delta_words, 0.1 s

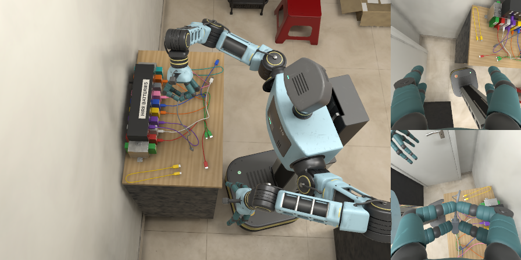R -62 1165 618, 2 82 -57, -98 14 17, 0, tips 19 -5 108, 19 7 108, -19 11 108, -19 -13 107. L 118 1282 282, -33 93 14, -1 -15 99, 112, tips 19 66 131, 19 -66 131, -19 -66 131, -19 66 131. Base. Camera 2435, -1 92 40, 100 1 0

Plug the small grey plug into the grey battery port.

R up 2 tipaway 0t500505497i500492495m500493496r500507496 L right 0 B500500500
